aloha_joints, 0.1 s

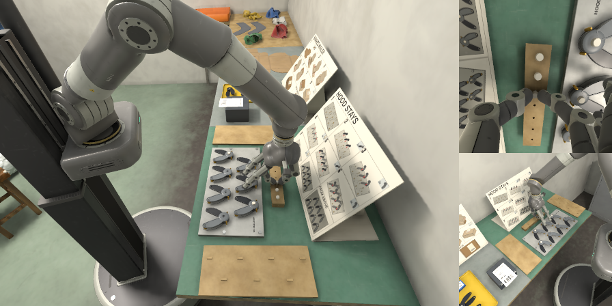R joints 46 48 33 101 -50 51 -167, 577 -192 847, -1 0 -100, -95 32 2, 6, tips 0 -17 176, 30 110 168, 0 13 178, -30 110 169. Torso joints 770. Base. Camera 307 -674 1485, 16 71 -68, 96 -27 -6
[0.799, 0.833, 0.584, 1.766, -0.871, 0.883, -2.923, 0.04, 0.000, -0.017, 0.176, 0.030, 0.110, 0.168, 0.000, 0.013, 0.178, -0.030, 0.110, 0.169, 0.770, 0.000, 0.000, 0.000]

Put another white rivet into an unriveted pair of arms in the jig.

[0.799, 0.833, 0.584, 1.766, -0.871, 0.883, -2.923, 0.00, 0.000, -0.011, 0.174, 0.030, 0.104, 0.171, 0.000, 0.005, 0.175, -0.030, 0.104, 0.172, 0.770, 0.000, 0.000, 0.000]
